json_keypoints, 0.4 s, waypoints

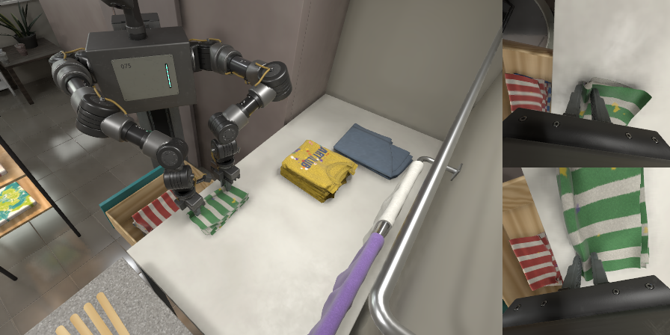R 576 67 838, -7 14 -99, 86 50 1, 18. L 496 204 836, 1 0 -100, 87 50 0, 18. Base. Camera 1164 48 1649, -65 25 -72, 32 95 4
{"right": {"points": [584.5, 49.9, 956.2, 559.1, 57.2, 837.6, 592.4, 76.5, 837.9]}, "left": {"points": [495.5, 204.3, 956.1, 512.6, 213.5, 836.2, 479.8, 194.8, 836.0]}, "base": [0.0, 0.0, 0.000]}

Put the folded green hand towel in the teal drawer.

{"right": {"points": [589.6, 52.6, 955.1, 567.1, 61.5, 836.6, 593.5, 76.6, 836.6]}, "left": {"points": [500.3, 206.8, 954.0, 513.9, 214.2, 834.0, 487.4, 199.1, 834.0]}, "base": [0.1, 0.0, 0.000]}
